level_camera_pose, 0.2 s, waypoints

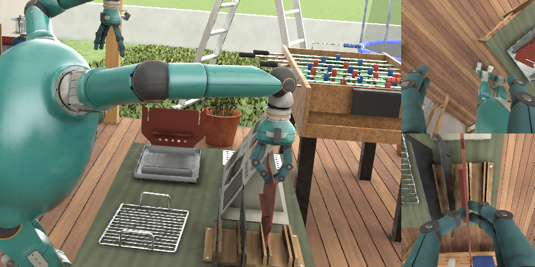R 204 514 1379, 0 100 -1, 100 0 -3, 0, tips 0 -8 145, 12 6 146, -12 6 146. L -305 372 2229, 0 100 0, 67 0 -74, 126, tips 0 75 145, 12 -74 147, -12 -74 147. Base. Camera 708, 2 29 96, 100 -7 0
R551629595500600499600500497000t500500500i500500500m500500500 L424593807500600500567500426126t500500500i500500500m500500500 B500500500

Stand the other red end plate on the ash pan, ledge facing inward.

R551624595501600500600499496000t500524485i500481489m500483490 L424593807500600500567500425126 B499500500
